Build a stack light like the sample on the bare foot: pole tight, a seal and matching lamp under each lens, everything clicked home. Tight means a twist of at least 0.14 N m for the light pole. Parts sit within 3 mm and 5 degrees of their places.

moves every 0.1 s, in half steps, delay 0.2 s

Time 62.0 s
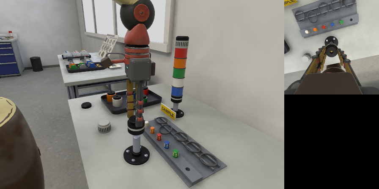C523 R496563357499600500529500404043e433414338

hold
hold
R498498500
hold
R496496501
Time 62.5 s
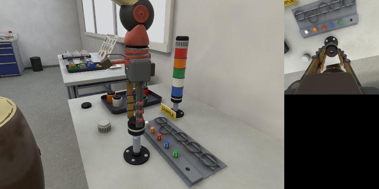C523 R497563357500600500529500404043e433413338

R494496503
hold
hold
hold
R498508500
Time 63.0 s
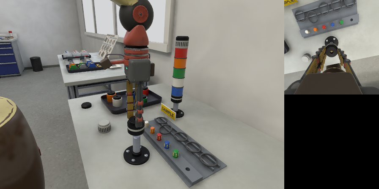C523 R496563357500600500529500404043e433413338

R498518500
R498524500
R498522500
R498522498
R496520499
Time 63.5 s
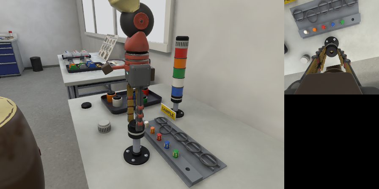C523 R496567357500600500529500404043e436415339

R496520499
R496522499
R496522499
R496520499
hold
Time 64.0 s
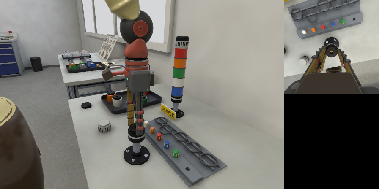C523 R496571357500600500529500404043e438417340

hold
R496506499
R496494499
R496492499
hold
R496490499
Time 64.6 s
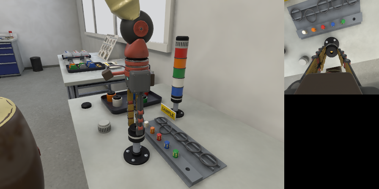C523 R496571357500600500529500404043e438417340

hold
hold
R496492499500500502510
R496492499500500502509
hold
hold
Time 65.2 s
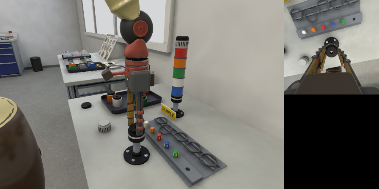C523 R496571357500600500529500404043e438416340

R498494500
hold
R500486502
R498464502
R508454521500500498462
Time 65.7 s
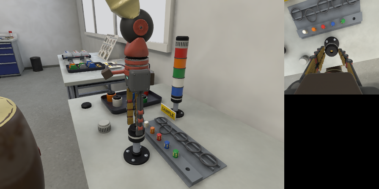C523 R496570357500600500529500404052e438416340

R519462551
R533484579
R541504594
R540522597
R539530595
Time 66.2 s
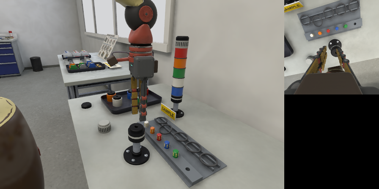C523 R500563366500600500529500404033e436415343

R537532593502500500500
R537534593
R537536595
R539540595
R536542587
